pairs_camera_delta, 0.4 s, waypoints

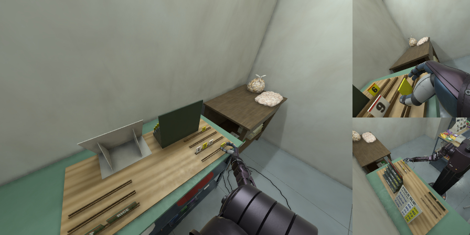R 321 189 773, -51 -26 82, 84 -35 41, 47, tips 12 10 105, 20 69 105, 5 69 105, -8 34 54, -18 33 49. Base. Camera 686, 0 -78 -63

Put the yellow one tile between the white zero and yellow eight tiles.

position x=-44 y=-4 z=-48 rotation rx=-6.1 ry=-3.2 rz=-20.8 grip=+1 thumb thumb_x=+0 thumb_y=-1 thumb_z=+0 index index_x=+0 index_y=+0 index_z=+0 middle middle_x=+0 middle_y=+0 middle_z=+0 ring ring_x=+0 ring_y=+0 ring_z=+1 little little_x=+0 little_y=+0 little_z=+1 | base forward=+0 left=+0 turn_left=+0.0
